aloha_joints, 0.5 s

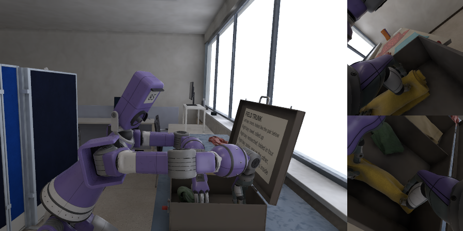R joints 136 33 -106 64 115 -78 -61, 614 -199 59, 0 -38 -92, 2 92 -38, 10, tips 17 36 123, 20 61 125, 4 60 124, -12 56 122. L joints 124 10 -91 96 91 -43 -8, 447 -197 59, 5 -15 -99, 2 99 -15, 16, tips 15 -32 123, 21 -63 125, 4 -63 125, -12 -60 122. Torso joints 285. Base. Camera 303 -1058 543, 4 99 -12, 100 -4 3
[2.160, 0.181, -1.593, 1.670, 1.592, -0.746, -0.136, 0.17, 0.015, -0.032, 0.123, 0.021, -0.063, 0.125, 0.004, -0.063, 0.125, -0.012, -0.060, 0.122, 2.379, 0.576, -1.851, 1.125, 2.015, -1.356, -1.072, 0.10, 0.017, 0.036, 0.123, 0.020, 0.061, 0.125, 0.004, 0.060, 0.124, -0.012, 0.056, 0.122, 0.285, 0.000, 0.000, 0.000]

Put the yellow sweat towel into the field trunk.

[2.128, 0.182, -1.595, 1.667, 1.566, -0.705, -0.145, 0.01, 0.016, -0.042, 0.121, 0.021, -0.058, 0.124, 0.004, -0.061, 0.124, -0.012, -0.059, 0.122, 2.382, 0.551, -1.881, 1.129, 1.962, -1.360, -1.042, 0.00, 0.016, 0.044, 0.121, 0.020, 0.055, 0.123, 0.004, 0.058, 0.124, -0.012, 0.056, 0.122, 0.285, 0.000, 0.000, 0.000]
